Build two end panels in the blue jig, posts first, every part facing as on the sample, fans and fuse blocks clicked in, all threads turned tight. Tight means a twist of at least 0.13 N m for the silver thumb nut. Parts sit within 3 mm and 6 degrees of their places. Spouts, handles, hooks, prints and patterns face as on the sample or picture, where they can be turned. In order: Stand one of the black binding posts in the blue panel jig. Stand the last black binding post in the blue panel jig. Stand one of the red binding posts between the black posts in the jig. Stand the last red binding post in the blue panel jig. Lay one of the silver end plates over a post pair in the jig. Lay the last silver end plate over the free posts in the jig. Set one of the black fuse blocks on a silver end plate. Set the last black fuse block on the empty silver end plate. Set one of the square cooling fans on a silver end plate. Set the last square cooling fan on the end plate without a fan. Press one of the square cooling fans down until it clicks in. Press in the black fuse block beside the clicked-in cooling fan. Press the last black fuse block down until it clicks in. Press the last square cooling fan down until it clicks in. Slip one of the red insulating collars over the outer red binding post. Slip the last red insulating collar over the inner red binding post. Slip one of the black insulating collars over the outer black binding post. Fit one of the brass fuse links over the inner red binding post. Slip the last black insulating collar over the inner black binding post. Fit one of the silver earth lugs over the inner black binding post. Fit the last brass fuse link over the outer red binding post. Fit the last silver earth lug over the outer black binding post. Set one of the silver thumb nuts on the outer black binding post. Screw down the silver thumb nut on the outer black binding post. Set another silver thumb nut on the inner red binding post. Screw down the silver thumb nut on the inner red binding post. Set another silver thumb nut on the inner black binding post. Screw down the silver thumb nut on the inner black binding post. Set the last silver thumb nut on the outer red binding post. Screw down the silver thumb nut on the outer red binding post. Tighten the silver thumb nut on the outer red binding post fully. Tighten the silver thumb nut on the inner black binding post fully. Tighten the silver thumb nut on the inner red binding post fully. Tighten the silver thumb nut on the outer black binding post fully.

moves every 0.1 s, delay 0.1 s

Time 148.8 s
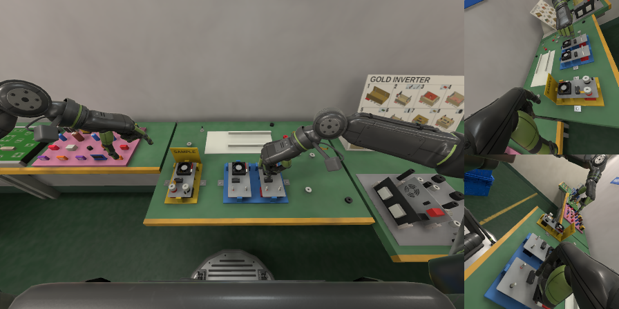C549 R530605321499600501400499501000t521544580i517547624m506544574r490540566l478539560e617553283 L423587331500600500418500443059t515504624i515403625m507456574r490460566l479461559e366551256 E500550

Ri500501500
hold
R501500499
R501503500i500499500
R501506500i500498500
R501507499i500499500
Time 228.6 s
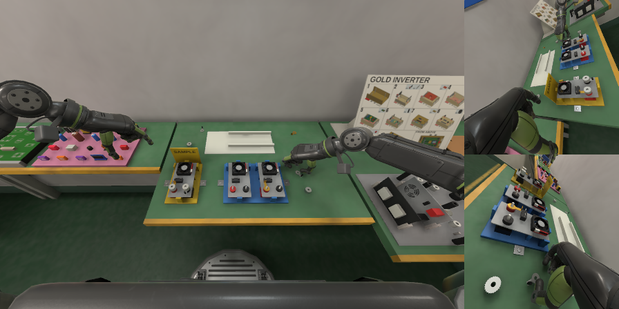C549 R561622336500600500410500543017t517525606i517569607m507543574r490540566l478539559e625559268 L423587331500600500418500443059t515504624i515403625m507456574r490460566l479461559e366551256 E500550

R506490500
R504494500
hold
R500499499
hold
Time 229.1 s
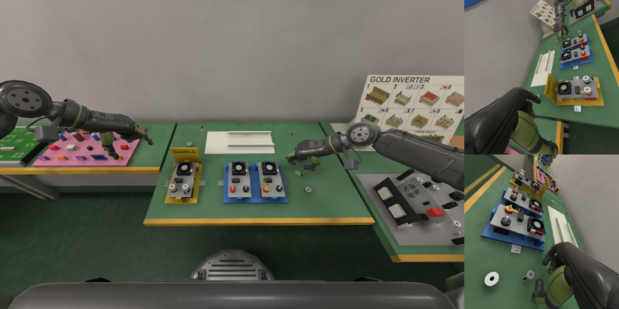C549 R563618337500600500410500543017t517525606i517569607m507543574r490540566l478539559e626558267 L423587331500600500418500443059t515504624i515403625m507456574r490460566l479461559e366551256 E500550

R500499499500499500500
R500499498500494500500e499497503
R500498498501487500500
R499497497501479500500
R499498495500473500500
R498498495500471500500
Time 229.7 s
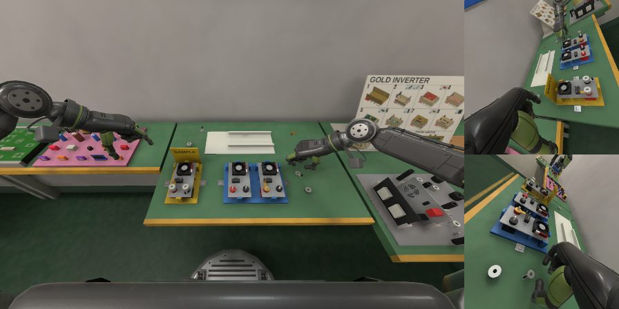C549 R563618336500600501403500526017t517525606i517569607m507543574r490540566l478539559e625558269 L423587332500600500418500443059t515504624i515403625m507456574r490460566l479461559e366551256 E500550

R499498496500474500500
R499500497500482500500
R500502498500490500500
R500502499500496500500
hold
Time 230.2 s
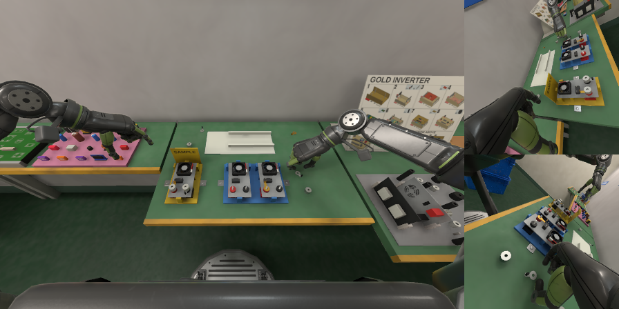C549 R562618335500600501401500487017t517525606i517569607m507543574r490540566l478539559e621560276 L423588331500600500418500443059t515504624i515403625m507456574r490460566l479461559e366551255 E500550

hold
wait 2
R501508498500499499500
R501516498
R501516498
R501511499e499500502
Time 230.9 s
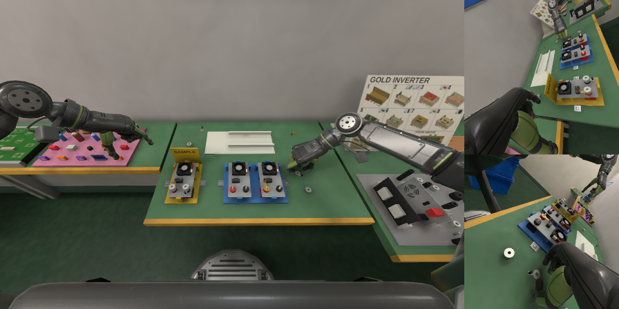C549 R563622334501600501401501485017t517525606i517569607m507543574r490540566l478539559e620561277 L423588331500600500418500443059t515504624i515403625m507456574r490460566l479461559e366551256 E500550

R500506499
hold
Ri500500501
hold
Rt500504500i500496501
Rt501505500
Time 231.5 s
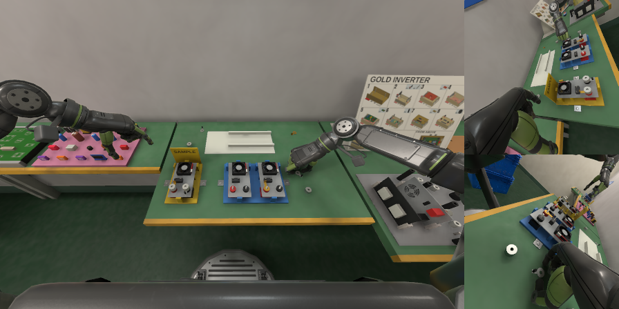C549 R563625334500600501401501485016t517525606i517569607m507543574r490540566l478539559e620561278 L423587331500600500418500443059t515504624i515403625m507456574r490460566l479461559e366551256 E500550

Ri501495500
Ri500495500
Rt500502500i501495500
hold
Rt500502500i501496501
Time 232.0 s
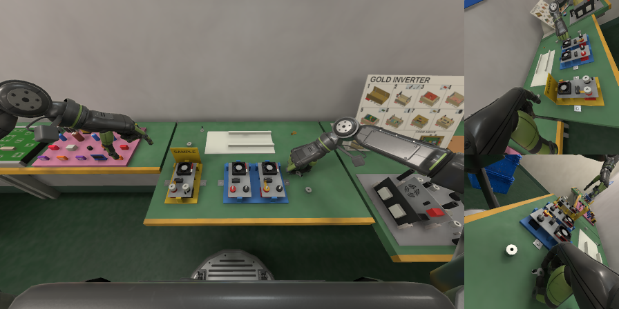C549 R563625334500600501401501485007t518531606i518561607m507543574r490540566l478539559e620561278 L423587331500600500418500443059t515504624i515403625m507456574r490460566l479461559e366551256 E500550

Rt500503500i500496501
Rt500503500i500496500
Rt500499499i500499499
Rt500502498i500497498m500500499r500500499l501500499
Rt501503498m500500497r500500497l501500497
hold
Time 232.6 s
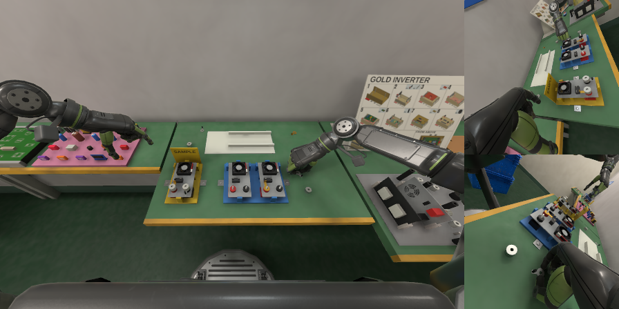C549 R563625334501600501401501485005t517531606i518559607m507543574r490540566l479539559e620561278 L423587331500600500418500443059t515504624i515403625m507456574r490460566l479461559e366551256 E500550

Ri501496499m500500497r500500497
Rt500503498m500500497r500500497l500500498
Rt499503498m500500497l500501498
Rm500500497r500500497l500501498
R501499499
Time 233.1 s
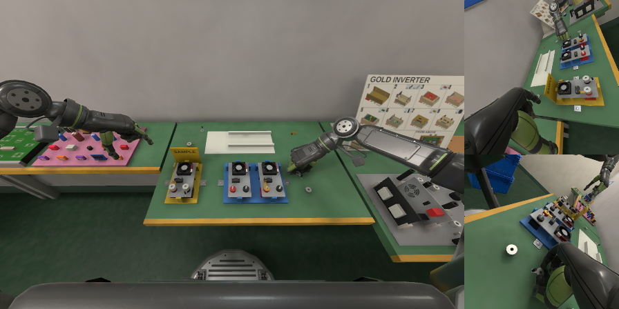C549 R563625334500600501401501485005t518532606i519560608m507543568r490540561l479540555e620561277 L423587331500600500418500443059t515504624i515403625m507456574r490460566l479461559e366551256 E500550

R501495499m500500497r500501498l500501498
R499489499
R493477497500501500500
R486469493500503500500m500501499r499501499
R470468486500506500500
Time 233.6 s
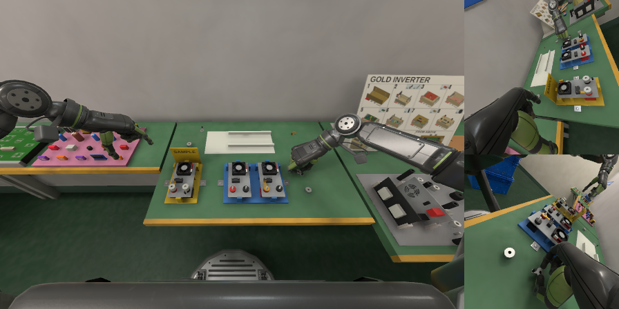C549 R561620334501600501401501486004t518532606i519560608m507543565r490541558l478541553e621560277 L423587331500600500418500443059t515504624i515403625m507456574r490460566l479461559e366551255 E500550

R456472480500509500500
R447480477500511500500
R443488476500512501500e492494513
R442493475500512501500e489493518
R444495475500511501500
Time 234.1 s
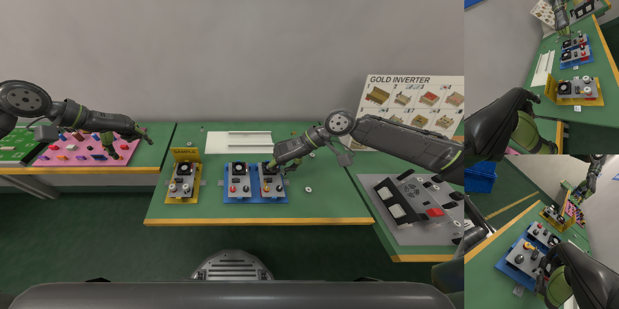C549 R538608325501600501400501502005t518532606i519560608m507544565r490542558l478541552e620556280 L423587332500600500418500443059t515504624i515403625m507456574r490460566l479461559e366551256 E500550

R447499476500511501500
R454501479500510501500
R468505485500507501500
R484507492500504500500
R495505496
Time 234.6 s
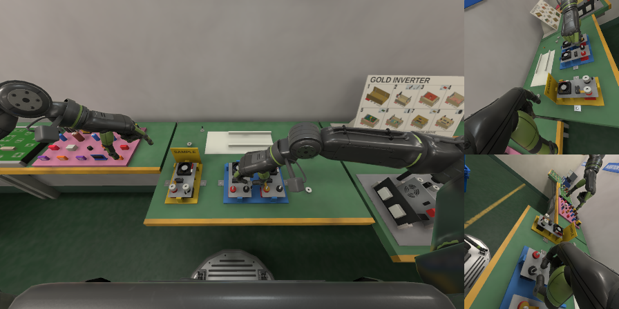C549 R512609314500600501402500520005t518532606i519560608m507544565r490542558l478541552e609556293 L423587331500600500418500443059t515504624i515403625m507456574r490460566l479461559e367551256 E500550

hold
R501500499500500501500
hold
hold
hold
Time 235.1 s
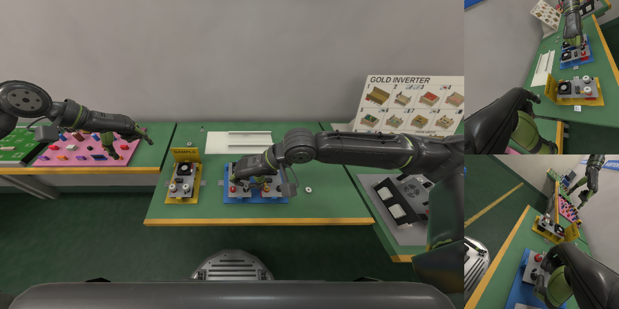C549 R510610313500600501402500521005t518532606i519560608m507544565r490542558l478541552e608557294 L423587331500600500418500443059t515504624i515403625m507456574r490460566l479461559e367551256 E500550

hold
R502499499
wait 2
Rt500502499i501495497
hold
R501499499
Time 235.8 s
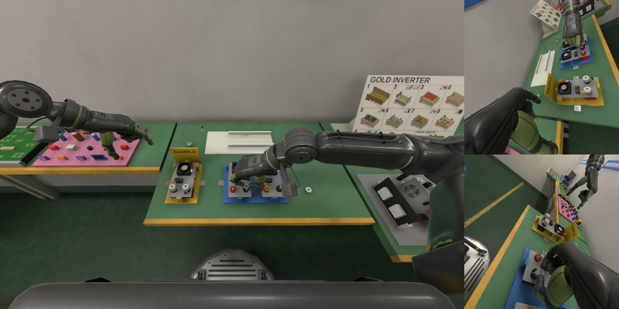C549 R511610313500600501402500521005t518532606i519560608m507544565r490542558l478541552e608557293 L423587331500600500418500443059t515504624i515403625m507456574r490460566l479461559e367551256 E500550

R501500499500502500500
R502501499500504501500
R502502499499505501500
R501504499
R501507498
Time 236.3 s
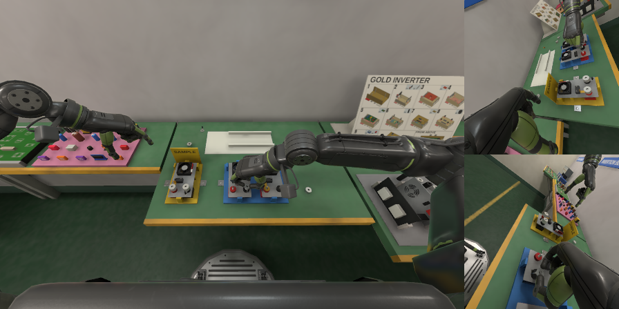C549 R511611313499600500404499526005t518532607i519560608m507544565r490542558l478541552e609558293 L423587331500600500418500443059t515504624i515403625m507456574r490460566l479461559e367551256 E500550

R501508499
R501506499
hold
hold
hold
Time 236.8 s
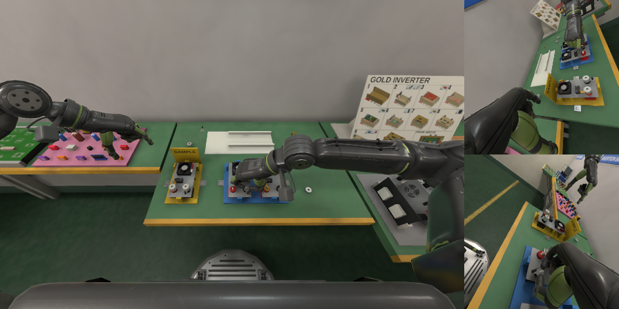C549 R511614313499600500404499526005t518532607i519560608m507544565r490542558l478541552e609559293 L423587331500600500418500443059t515504624i515403625m507456574r490460566l479461559e367551256 E500550

hold
Lt500502500i500498500
Lt500505500i500495500
Lt500507499i500493499
Lt501506499i501494499
hold
Li500499500
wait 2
Rt500501499i500498499 L505501505500494500500t500489501i500511501
